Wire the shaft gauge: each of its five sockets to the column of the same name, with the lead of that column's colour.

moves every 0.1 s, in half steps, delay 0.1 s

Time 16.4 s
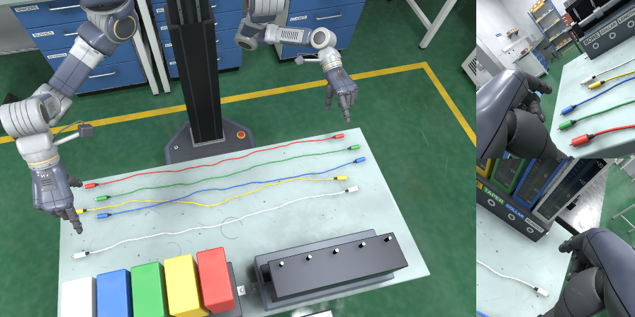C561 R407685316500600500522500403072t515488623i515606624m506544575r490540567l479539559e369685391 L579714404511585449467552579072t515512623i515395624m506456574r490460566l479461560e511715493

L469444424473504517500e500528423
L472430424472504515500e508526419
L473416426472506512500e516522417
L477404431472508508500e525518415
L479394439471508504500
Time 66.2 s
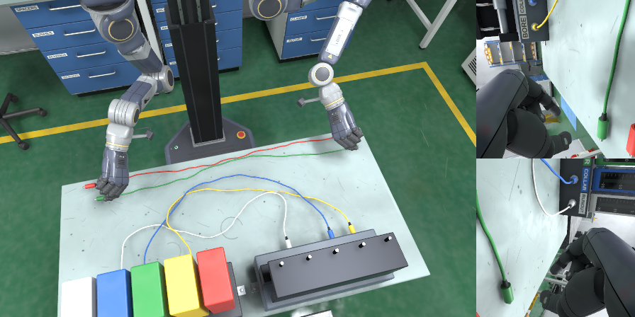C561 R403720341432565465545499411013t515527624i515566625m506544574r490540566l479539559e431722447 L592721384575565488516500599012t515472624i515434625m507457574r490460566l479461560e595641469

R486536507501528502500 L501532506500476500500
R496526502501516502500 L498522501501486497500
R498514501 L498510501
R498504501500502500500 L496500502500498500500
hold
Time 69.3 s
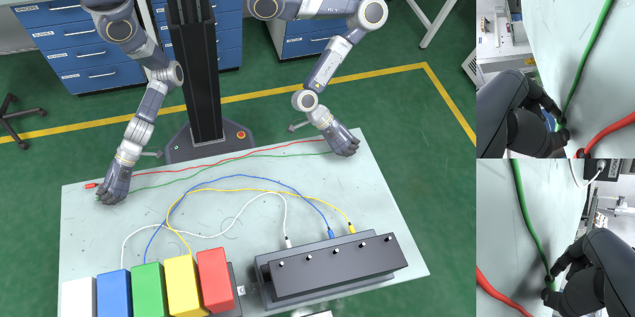C561 R400735342425564483522500402006t515531624i515562626m506544574r490540566l479539559e439719450 L593735385574565517478500598005t515467624i515439626m507457574r490460566l479461560e594663455

Rt500503500i501493499 Lt500495500i501506500
Rt500505500i501492499 Lt500496498i501506498l500500499
Rt500504499i501494498 Lt501492497i501510496m500500497r500500497l500500498
Rt501509497i502489496m500500498r500500498l500500498 Lt501487495i502514494l500500497
Rt502514495i503485494m500500497r500500497l501500497 Lt501491497i501509497m500500497r500500497
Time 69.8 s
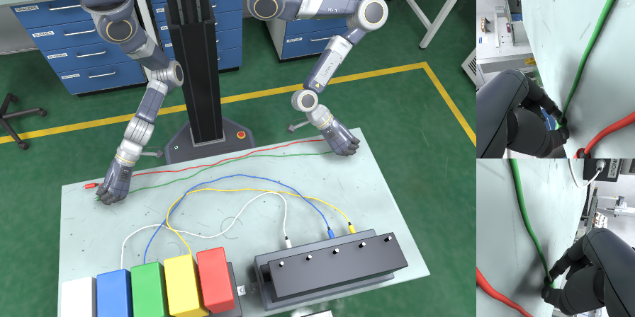C561 R400734342425564483522500402003t515533625i516558626m506544574r490540566l479539559e439719450 L593735385574565517478500598002t515466624i516441626m507457572r490460565l479460558e594663455

R497494504m500500497r500500497 L496490500t501495499i501505499m500500497r500500497l501499498
R499480503m500500497r500500497l501501497 L493472499500504500500m500500497r500500497l501499498
R506462495500492500500t501511497i502487496m500500497r500500497 L486452490499514498500m500500497r500500497l500500498
R513452486500480500500t500507498i500491497m500500497r500500497l500500498 L473440478499526498500m500500497r500499498l500500498
R525452478499470498500t500506498i500493498m500500497r500500497l500500498 L454444463500536500500e503450489
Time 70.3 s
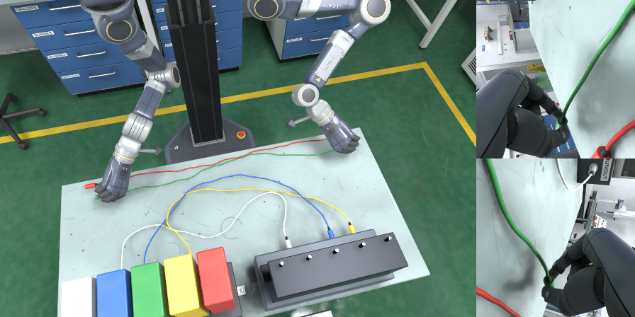C561 R401729341426564480526500404002t515534624i517557626m506544569r490540561l479540555e436720449 L591728383576565511485500599002t515466624i516441626m507456568r490460560l479460555e595659456

R536456470499462498500t501507498m500500497r500501498l500501498e431516466 L433462445500542500500e502464470
R546468463500456500500l500501499e419510461 L419480432500544500500e497484452
R550484458500454500500t501508498i501492498r499501499e413504459 L416492426500544500500e493494443
R553494454500454500500t501509497i501491497m500500499r499501499e409498455 L416496426500542500500e491498439
R551498455500456500500t501511497i502489496m500500498r500501498l500501499e406492450 L416496429500540500500t501494498i501506498r500499499e486498439
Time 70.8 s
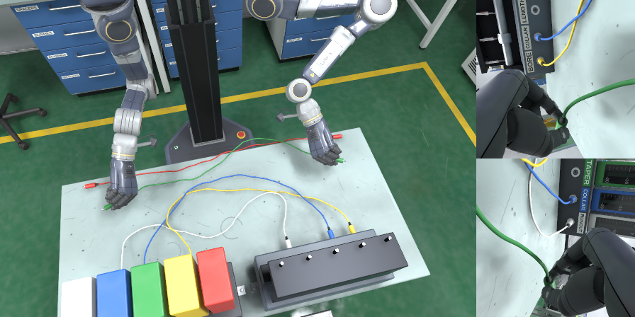C561 R414721330439564454560501420003t515533624i516558626m506544566r490541559l479541553e417724440 L572721365574564481525500597002t515466624i516441626m507456566r490459560l479460554e595651447

R555496453499454498500t501512497i502488496r500501498e408484444 L416496429500540500500t501492497i501507497m500499499l500499499e485496440
R553498454499454498500t501513496i502487495m500501498r500501498l500501499e412476440 L417498428498540501500t501491497i501509497m500499498r500499498l500499498e483494441
R553498454499454498500t502515495i502486495 L419496427498542501500t501490497i501510497m500499498
R552498453499454498500l500500499 L419496427498542501500t501489497m500500498r500499498
R552496453501454497500t502513496 L420496429500540500500t501487496i502512495l500500499
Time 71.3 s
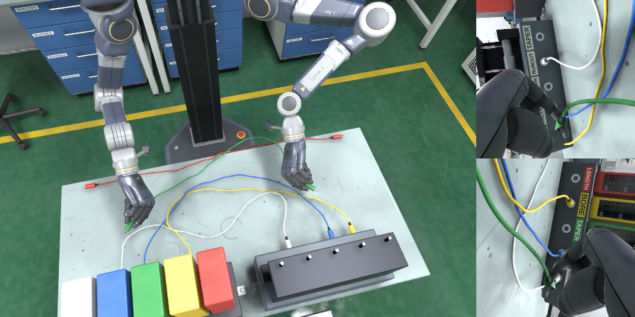C561 R430720316464564432588501453002t515534624i516557626m506545563r490543556l478542551e393718424 L549720344562564455559500581002t515466624i516442626m507455564r490458557l478459552e590650430

R552496453501454497500 L420496429500540500500e469486440
R548498454499454498500 L421496426498542501500i502512496m500500499r499499499e464484440
R545500456499458498500 L423498430498542501500e461484442
R539502457499462498500 L437500436498538501500e462488450
R533504460499466498500 L457504443501536502500e473498466
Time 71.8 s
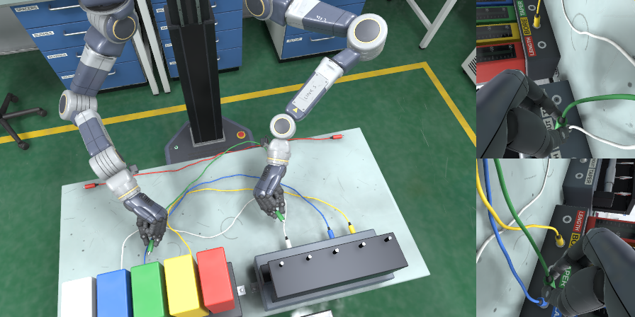C561 R445720303494565424600501493002t515534624i516557626m506545563r490543556l478542551e378704404 L526720323540564435585500552002t515465624i516442625m507455563r490457556l478459551e581646414

R529506465499468498500 L474508450501534502500e476506472
R529508469499470498500t501509497i502490496 L482510453498534501500
R523506475499476498500t501506498i501493498l501500501 L488510459498530501500t502490497i502510496
R514504484499484498500t501507498m500499501r500500501 L492506472500520500500t502489497i502511496
R508502494500492500500m500499502r500500502l501499502 L495502487500512500500t501492498i501507498
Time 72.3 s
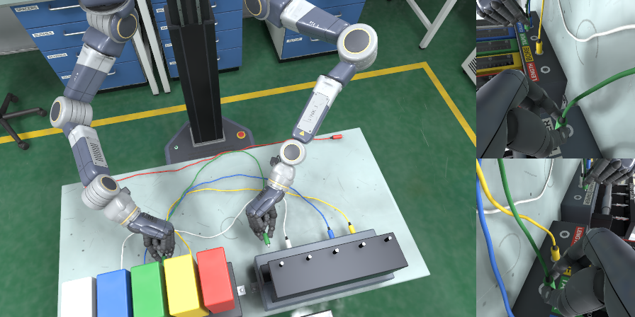C561 R453722294515564425598500519003t515533624i516558626m506545563r490543556l478542551e380695391 L519722309519564426597500525002t515465624i516442625m507455563r490457556l478459551e574647406

L496498497t501495499i501505499m500500501
Lm500500502r500501501l501500501
Lr500501502
Li500506498m500500502l501501502
hold
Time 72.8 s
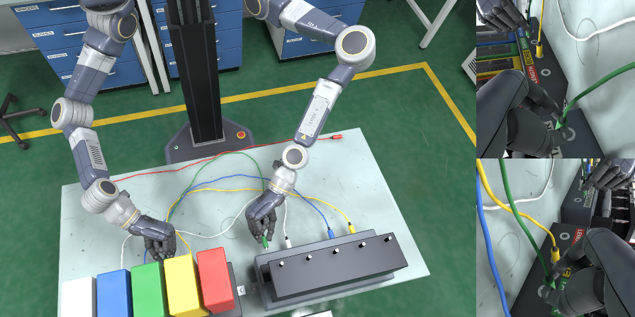C561 R453723293516564425598500521003t515533624i516558626m507544565r490542558l479541553e381695389 L518722308517564425598500522003t516466624i516441626m507455565r490458558l478459552e573647405

hold
R502496504
hold
hold
hold
R504508498t501509498i502491497 L500510500t500492498i501507498
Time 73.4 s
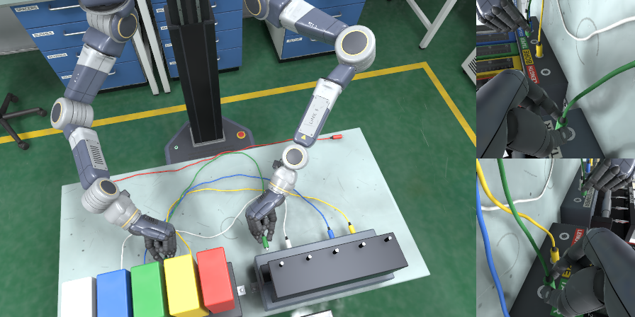C561 R454722293516565425598500521003t515533624i516558626m507544565r490542558l479541553e381695389 L518722307517564425598500522003t516466624i516441626m507455566r490458558l479460553e573647405

R506518495i502490497r500500499l500501499 L501520497t500492497m500500499r500500499l500499499
R506518495m500500499 L503520496t500491497i501509497m500500498
R505510497t501510497r500500498 L503512496r500499498l500499498
R504504498 L500504496
R503500496 L500500496
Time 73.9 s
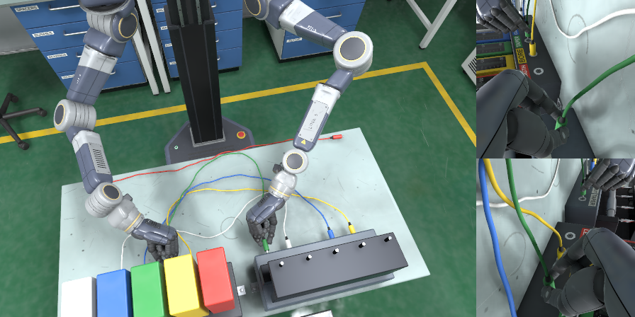C561 R455726292516565425598500521002t515534624i516557626m507544564r490542557l478542552e383696389 L519726306517564425598500522002t515465624i516441626m507455564r490458557l478459552e572651404

R502498495 L502498495
R501498493 L503498494
R499496494 L503496494
R498496492m500501499r500501499l500500499 L505494493t501490497m499500499
R497498490t500511497i501488496 L507496492t501488497i502511497
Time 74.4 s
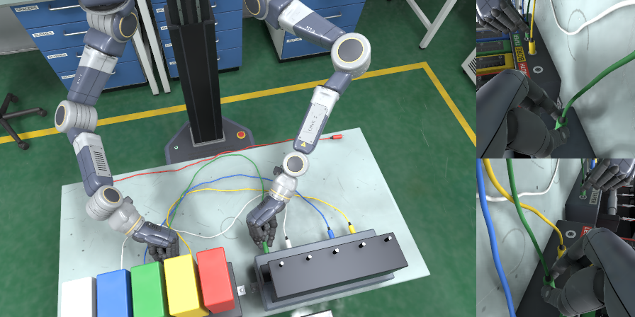C561 R455726290516565426598500522002t516534624i516558626m507544564r490542557l478542552e384695387 L519726305516564425598500521002t515465624i516442625m507455564r490457556l478458551e571651403

R499498489t501513496i502486495 L508500489t501487496i502513496
Rt501515495i502484494m500500499 Lt501485495i503515494
Rt501516494i503483493 Lt500484494i503517493
Rt501518493i503481492 Lt500482493i503518492
Rt501519493 L506498495
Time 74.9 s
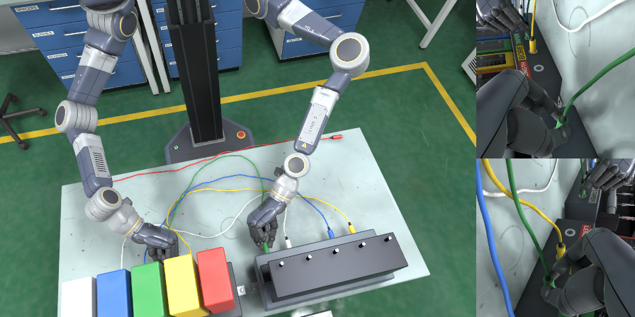C561 R455726289517565426598500522002t516534624i516557626m507545563r490543556l478542551e385694386 L519726304516564425598500521001t517465624i517442625m506455563r490457556l478458551e570651402

R497500495t501523491i504477490 Lt500478492i503522491
Rt503534484i507466482m500500501r500500501l500500501 Lt502467484i506532483
R496500493t504537481i508463478 L508498494t503464481i506536479
R497500490r499500500 L509498491t503464481
R497500486m500500499l501500499 L511500487
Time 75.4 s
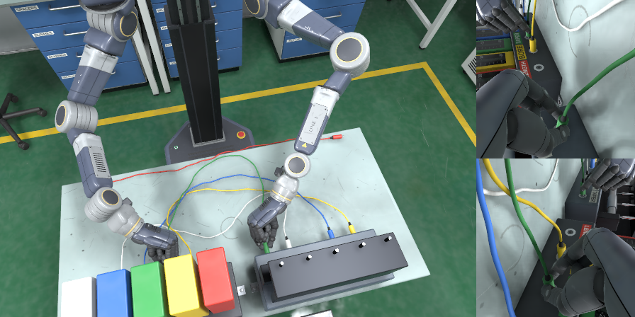C561 R455726289517565426598500522001t516535624i516557626m507545563r490543557l478542551e385694386 L519726304516565425598500521000t516464624i517442625m506455563r490457556l478458551e571651402

R495500482 L514500484
R495500478 L518500477
R495500473 L520500474
R494500476 L524500472
R494502476497502499500
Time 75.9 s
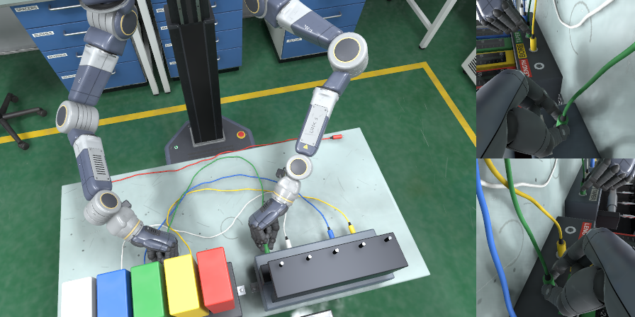C561 R455726287517565426597500523000t517536624i516557626m507545563r489543556l478542551e387693384 L520726302515565425598501520000t517463624i516442625m506455563r490457556l478458551e569651401

hold
hold
R498500492t502528488i505470485e489498501 L509500491t502473488i505529486
R500498504t500510497i501489496 L498498501t500490497i501510497
R500498504t500499500i500501500 L496498502t500501500i500499500
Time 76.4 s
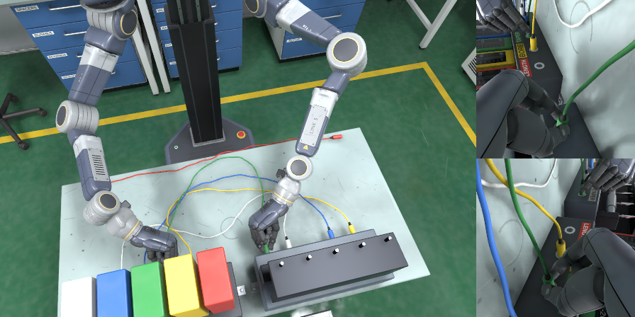C561 R455726288518565426597500523001t517536624i516557626m507545562r489543556l478542551e386693384 L520726302515565425598500520000t517463624i516442625m506455563r490457556l478458551e569651401

R500496504t501499500i500503500 L499494503t500501500i500498500
R500482509t501498499i500504500 L499478507t501502499i500496500
R497466515t500497500i499504500 L499462519500498500500t500503500i500496500
R487458527498506501500t499494500i499507500m500499505r500498503l500499503 L510458540500490500500t499506500i499495500m500501505r500501502l501502502
R475460538500514500500t498496500m500499504r501497504 L524464560500482500500m500501504r500502506l501503503
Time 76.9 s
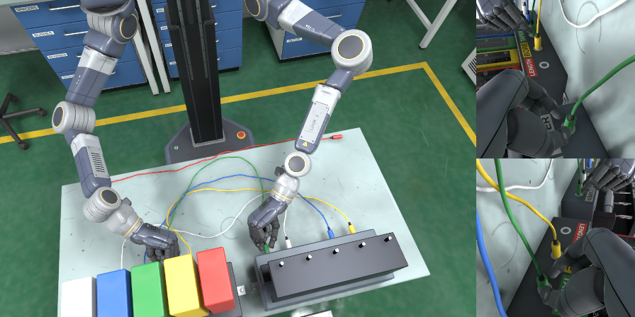C561 R455723289517564425598500522006t517532624i516561626m507545562r489543556l478542551e383693386 L520722303517564425597500522006t517467624i516438625m506455563r490457556l478458551e571646403

R460478553500526500500i500503499m500499507r500498506l501498506 L542480577500472500500t498503500m500501508r500501505l500501504
R445494563500536500500t499500500m500500504l500499503 L555496589500464500500l500501503
R439502568500540500500m499501504r500500503 L560504593500462500500m500499504r500500502
R435502570500542500500m500500502r500500502l500500502 L560504593500462500500m500500502r500500502l501500502
R432502569500544500500m500500502r500500502e510552592 L560502593500462500500m500500502r500500502l501500502e538520568
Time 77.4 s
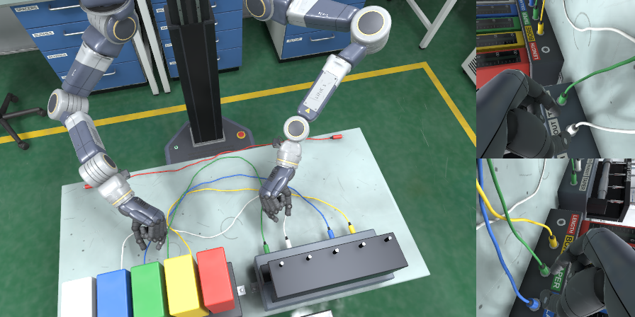C561 R442718303497564423600500496013t515528624i516566625m506544570r490540563l478540556e374700402 L532718325536564433588500548012t515472624i516434626m506457571r490459562l478461556e584644419

R432504569503544501500m500500502r500500502 L560502593500462500500m500500502r500500502e533516568
R432504569503544501500m500500502r500500502l501500502 L560504593500460500500l500500502e526520563
R431504570501546502500 L562504592500460500500r500501501
R430506568501546502500m500500501 L562506592502460499500m500500501r500501501
R432504565501544502500m500500501e560528581 L562504589501462497500r500501501l500500501
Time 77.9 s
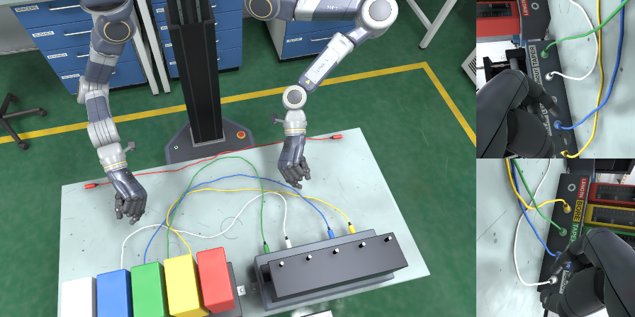C561 R422718322466564431590499456012t515528624i516566625m507544573r490540566l479539559e383715430 L549718351558565450565501576012t515472624i516434626m506457574r490459565l479461559e593650439

R440504558503538501500e476486553 L554504578502466499500
R446506553503534501500e395444528 L545502569502470499500
R445508551502532499500e374418509 L541502566501472497500
R438506555502538499500e381410506 L548504574500468500500
R433506562502542499500e405410500 L558504585500462500500
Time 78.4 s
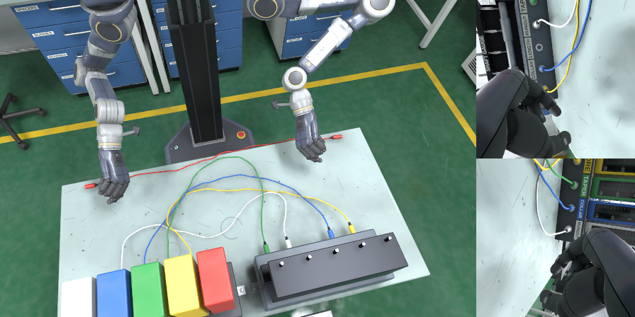C561 R406719338445564447569500428012t515528624i516566625m507544574r490540566l479539559e373708443 L565719372571564470538500592012t515472624i516434626m506457574r490460566l478461559e596653456

R436506563500544500500e434424498 L563504591502460499500
R443512555500544500500e461450494 L560508584502460499500
R463526533502540499500e487486475 L540522556500462500500
R484536513502532499500e505514461 L521534527500468500500
R498530501502522499500e507518465 L509532509502476499500
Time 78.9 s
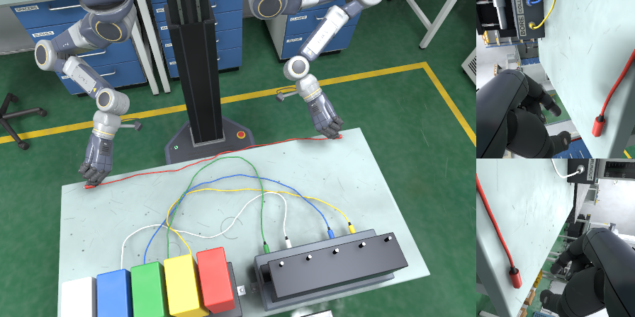C561 R390722353429564471537500407012t515528624i516566625m507544574r490540566l479539559e357691442 L580722395576565497503501600012t515472624i515434626m506457574r490460566l478461559e594657472

R500518500500512500500e507508474 L503522501502484499500
R501508502500506500500e502504486 L498510501
hold
hold
hold
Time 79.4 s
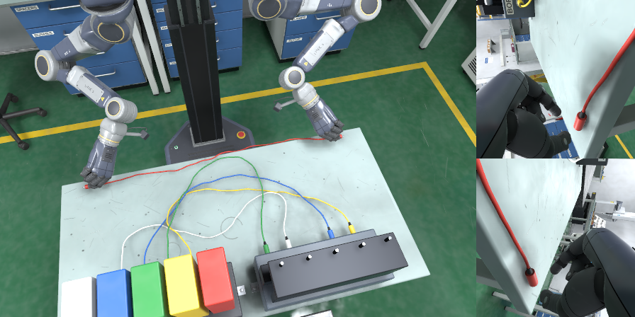C561 R389727353426564480526500403012t515528624i516566625m507544574r490540566l479539559e358693436 L581727396576565507491500600012t515472624i515434626m506457574r490460566l478461559e593665469

hold
hold
R498500501
R497500499
hold
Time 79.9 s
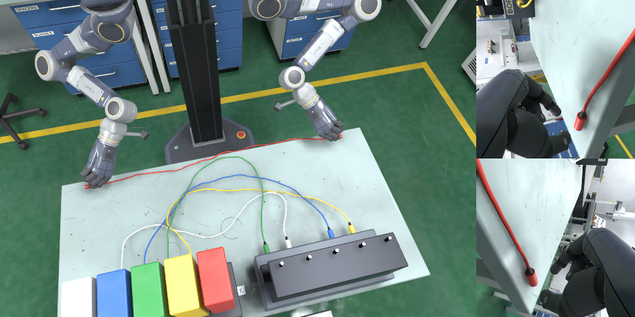C561 R389727353426564480526500403012t515528624i516566625m507544574r490540566l479539559e358694436 L581727396576565507491500600012t515472624i515434626m506457574r490460566l478461559e593665469

hold
hold
R498510501500504500500e497494486 L501510502500496500500
R499522498500506500500e494490471 L503520501500492500500
R498526496500506500500e495492473 L500524500500492500500
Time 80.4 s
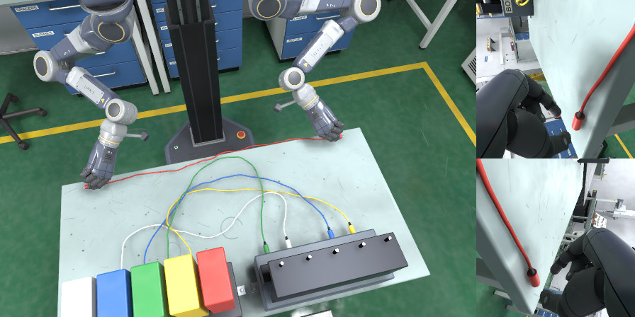C561 R389729353426564481524500403012t515528624i516566625m507544574r490540566l479539559e358693435 L581729396576565509489500599012t515472624i515434626m506457574r490460566l478461559e593666468

R499524498e495492482 L500524500
R499520503e494490485 L499522503
R499516503e493490486 L499518503
R499508503e495494491
hold
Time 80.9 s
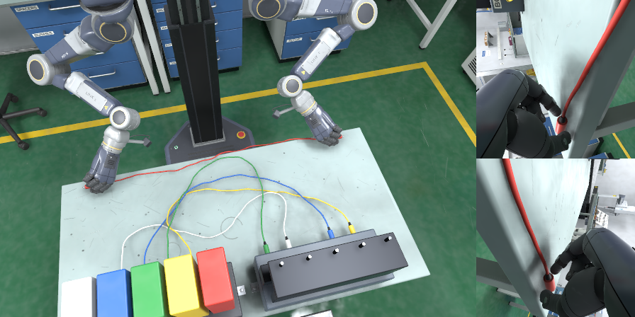C561 R389734352425564483522500403012t515528624i516566625m507544574r490540566l479539559e356690430 L581735396576565511486500599012t515472624i515434626m506457574r490460566l478461559e592671466

L499500503
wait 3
Li499500500
hold
hold
Rt500504500i500497500 Lt500496501i501506500
hold
Ri500497500 Lt500496500i501507500
Rt500503500i500497500 Lt500494500i501507500
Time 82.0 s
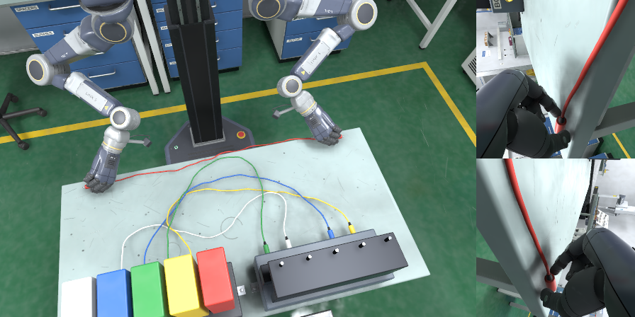C561 R389734353426564483522500403009t515531624i516564625m507544574r490540566l479539559e356690429 L581735396576565511486500599008t515469625i515437626m506457574r490460566l478461559e592671466

Rt500503500i500497500 Li501507500
Rt500503500i500496500 Lt500497500i501507499
Rt499503500i500496500 Lt501496498i501508497m500500499
Rt499503500i499501500 Lt501490496i502512495m500500497r500500498l501499498
Rt500503499i500497499 Lt502486495i503514494r500500497
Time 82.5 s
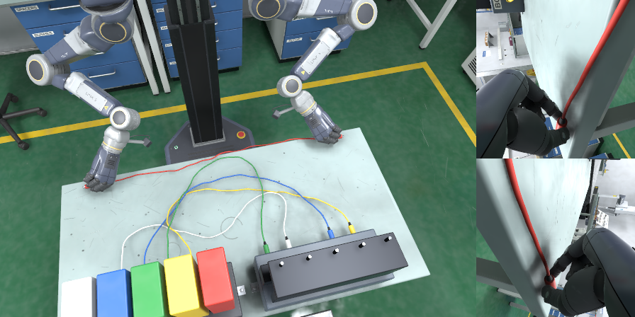C561 R389734353426564483522500403003t515534624i516561625m507544574r490540566l479539559e356690429 L581734396576564511486500599003t515467625i516442626m506457574r490460566l478461559e592671466

Rt501507497i501492497m500500497r500500497l500500498 Lm500500497r500500497l501499497
Rt501511496i502487496 Lm500500497r500500497
Rm500500497r500500497l501500497 Lm500500497r500500497l500500498
R501488502500498500500m500500497r500500497 L498494501m500500497r500500497l500500498
R504472500500496500500m500500497r500500497l501501498 L497480499500502500500
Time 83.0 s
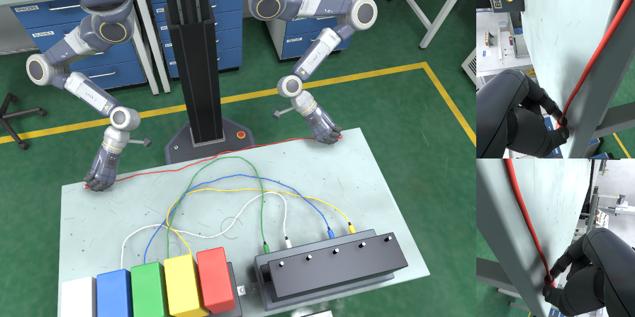C561 R389734353426564483522500403001t515535624i516559625m507544571r490540563l479539557e356690429 L581734396576564511486500599001t515466624i517442626m506457569r490460561l479460556e592671467

R515454494498486501500t502511497m500500497r500500497l500500498 L495462491499508498500t501489496i501512496m500500497r500499497l500499498
R530442489498474501500m500500497r500500497l500500498 L490450480500518500500t501493498i500508498m500500497l500499498
R552446478500464500500 L483448464500530500500t501494498i500506498l500499498e512444494
R576464465500458500500t501511496m500500497r500501497l500501498 L476454445498538501500m500499499r500498499e511442483
R592480456500456500500 L470468430498542501500i501507498m500499500r500499500e508452473
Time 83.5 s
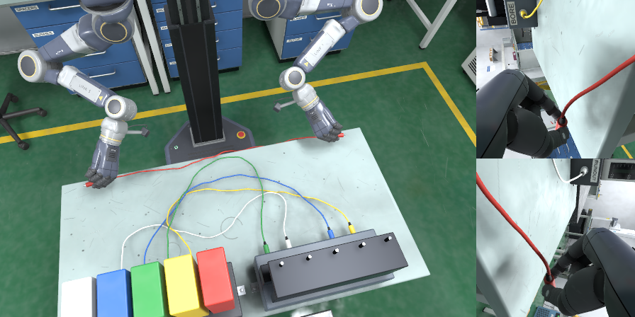C561 R396723349430564469540500408001t516535624i516559625m507544567r490540559l479540554e353684426 L579725391577564501499500600002t515466624i516442626m506456565r490459558l478459553e594663466

R598492454500458500500m500500497l500501498 L467486420500544500500t501493498l500500501e507460462
R599496453500460500500 L465494416500544500500t501491498i501509498
R599498453499460498500m500501498r500501499l500501499 L465496415498544501500t502490498i502510497m500500499r499499499l501500500
R598496454499458498500 L465496415498544501500t502489497i502511496l501500499
R596496455500458500500 L465496416500544500500t502488496i502513495m500500498l500500498
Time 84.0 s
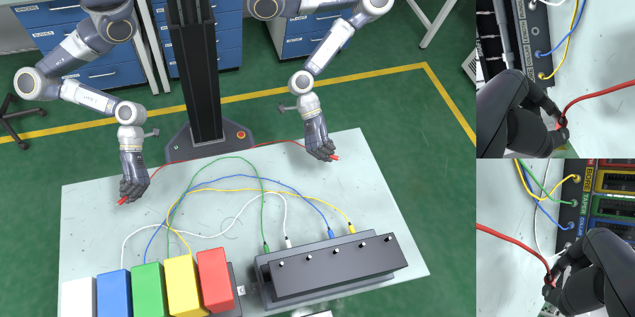C561 R424720335447564445572500431001t516535624i516559625m507545563r490541557l478541551e358683407 L570720367570564470539500592003t515466624i516442626m506455565r490458558l478459553e596653456

R596498455500460500500r499502499e531476430 L465496416500544500500t501486495i502513495r500499499e496470448
R597498452499460498500e534470431 L466498414498546501500e492474446
R597498452499458498500e537464433 L466498414498544501500
R597498452499458498500e540460434 L466496414498544501500t501487496
R594498451499460498500e547456435 L469496419498542501500
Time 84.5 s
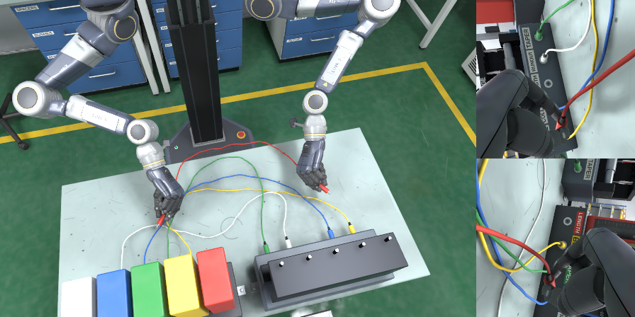C561 R452720321472565429593501463002t516535624i516559625m507546562r490543556l478542551e367676387 L560720342553564444573500568002t515466624i516442626m507455563r490457556l478459551e594645441

R590498451499460498500e553446436 L475498430500538500500
R578500455499462498500 L478502441500534500500
R558504461500464500500 L480506449498530501500
R544508463500466500500 L483508455498528501500t501489497i501511496r500500499
R536510461499466498500 L486510460500528500500t501493498i501507498
